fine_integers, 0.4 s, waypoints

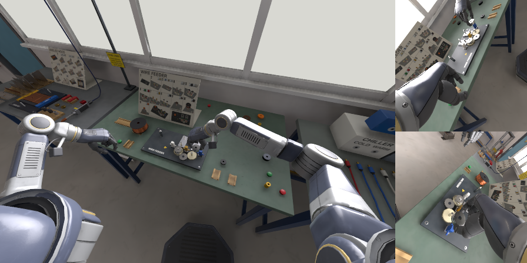R 485 53 88, 0 0 -100, 17 99 0, 19, tips 15 24 124, 16 70 125, 6 45 63, -10 43 56, -22 42 51. L 402 440 131, 0 0 -100, -62 78 0, 11, tips 14 -28 124, 15 -66 125, 6 -43 74, -10 -40 66, -21 -40 59. Base. Head 6 49. Camera 111 10 639, 65 6 -75, 10 -100 0
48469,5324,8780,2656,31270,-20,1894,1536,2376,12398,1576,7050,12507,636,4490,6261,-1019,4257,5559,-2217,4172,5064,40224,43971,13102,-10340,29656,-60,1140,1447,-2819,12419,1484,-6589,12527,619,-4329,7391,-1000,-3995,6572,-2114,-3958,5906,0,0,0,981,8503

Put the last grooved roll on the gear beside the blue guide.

47677,7598,6739,2021,31280,42,392,1717,4526,11818,1820,4958,11919,637,4492,6252,-977,4131,5644,-2146,4188,5133,40217,43942,13155,-10117,29726,-30,1155,1460,-2798,12422,1455,-6562,12520,570,-4351,7359,-1003,-3996,6507,-2088,-3960,5908,-59,8,-5,966,8500
